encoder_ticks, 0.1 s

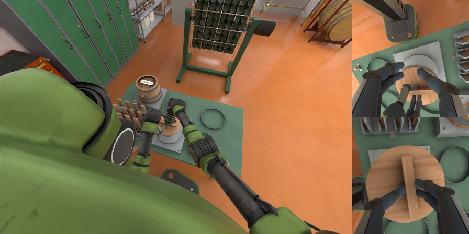R joints -51 41 41 28 -99 36, 428 297 192, 12 24 -96, 97 16 17, 16, tips 0 -16 145, 12 16 146, -12 16 146. L joints 17 -22 136 -24 -99 -125, 301 306 265, -4 -21 -98, 19 96 -22, 26, tips 0 22 146, 12 -21 146, -12 -21 146. Torso joints 784. Base. Camera 91 36 1003, 44 25 -86, 50 -87 0
1471,2519,2519,2366,918,2460,16,0,-16,145,12,16,146,-12,16,146,2237,1800,3594,1770,917,630,26,0,22,146,12,-21,146,-12,-21,146,784,0,0,2048

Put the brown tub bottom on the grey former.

1471,2524,2503,2367,927,2454,1,0,-4,140,12,6,143,-12,6,143,2237,1799,3595,1770,917,630,26,0,23,145,12,-21,146,-12,-21,146,784,0,0,2048
